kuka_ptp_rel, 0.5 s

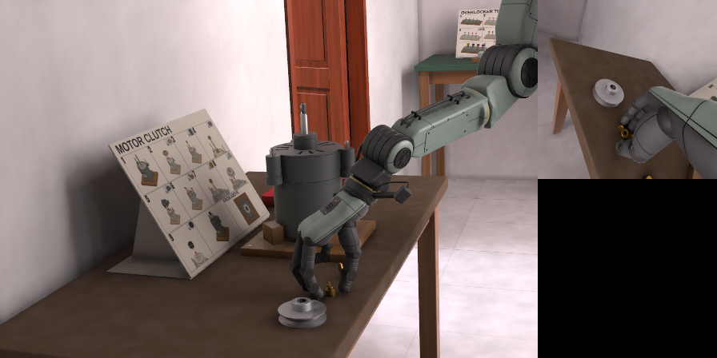R joints -74 14 66 -18 -47 32, 271 550 19, 0 0 -100, 63 78 0, 30, tips 19 31 148, 31 81 150, 8 81 150, -14 48 80. Torso joints 758. Camera -480 1599 539, 62 -75 -24, -78 -63 -7

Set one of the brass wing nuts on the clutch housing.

GRIP(16.7)
SET_thumb({thumb_x 0.3, thumb_y 6.6, thumb_z -0.1})
SET_index({index_x 0.0, index_y -6.3, index_z 0.0})
SET_middle({middle_x 0.0, middle_y -8.8, middle_z -0.2})
